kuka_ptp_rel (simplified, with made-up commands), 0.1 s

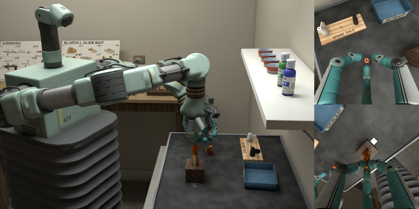R joints 107 -7 -98 62 -106 108 -5, 520 108 144, 0 0 -100, -78 -62 0, 8, tips 0 -11 147, 10 5 146, -11 8 147. L joints 78 63 -78 134 -158 100 -19, 493 285 72, 59 1 -81, 42 -86 29, 28, tips 0 22 146, 19 -11 146, -19 -11 146. Torso joints 414. Base. Camera 995 -869 667, -50 79 -35, 85 52 -3

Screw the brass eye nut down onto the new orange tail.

R: PTP_REL {A1 -0.31, A2 -0.11, A3 0.54, A4 -0.34, A5 -0.72, A6 0.50, A7 11.99}
R: GRIP(0.0)
L: GRIP(27.7)
